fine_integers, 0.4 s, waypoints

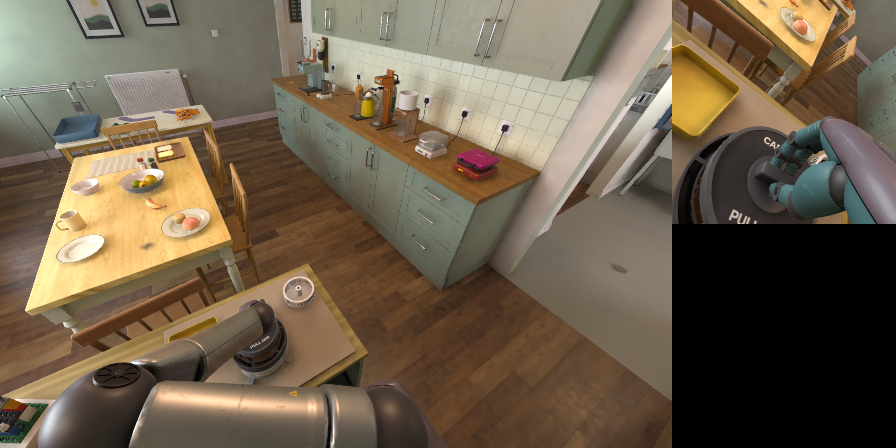R 509 129 975, 0 0 -100, 100 4 0, 9, tips 15 38 124, 26 62 125, 6 62 125, -10 40 61, -21 40 55. Base. Camera 15 113 1765, 66 -38 -65, -49 -87 0
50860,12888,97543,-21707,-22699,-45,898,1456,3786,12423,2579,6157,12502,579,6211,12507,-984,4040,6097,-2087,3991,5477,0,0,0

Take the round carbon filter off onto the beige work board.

50860,12888,97743,-21769,-22672,-51,0,2282,8294,9510,1992,3838,11434,455,3807,11204,-976,4129,5653,-2118,4068,5174,13,20,0
